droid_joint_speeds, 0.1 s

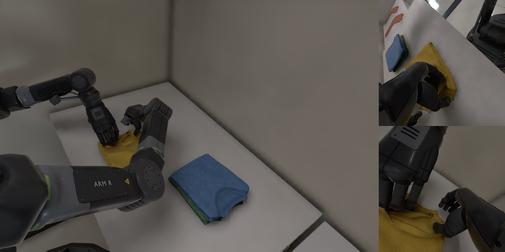R joints 49 0 -56 57 78 -53 -49, 485 144 43, -4 25 -97, 17 96 24, 39, tips 15 20 124, 21 74 125, 4 74 125, -13 74 122, -28 76 110. L joints 20 32 -29 109 57 -91 -64, 372 171 43, 18 21 -96, 16 96 24, 39, tips 15 -20 124, 21 -74 125, 4 -74 125, -13 -74 121, -28 -76 109. Torso joints 340. Base. Camera 86 -498 682, 58 51 -64, 70 -71 8

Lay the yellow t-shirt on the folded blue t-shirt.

[0.03, -0.05, 0.01, -0.08, 0.01, 0.00, -0.03, 0.60, 0.000, 0.000, 0.000, 0.000, 0.000, 0.000, 0.000, 0.000, 0.000, 0.000, 0.000, 0.000, 0.000, 0.000, 0.000, 0.00, 0.03, 0.02, -0.03, 0.03, 0.01, -0.05, 0.59, 0.000, 0.000, 0.000, 0.000, 0.000, 0.000, 0.000, 0.000, 0.000, 0.000, 0.000, 0.000, 0.000, 0.000, 0.000, 0.000, 0.000, 0.000, 0.00]
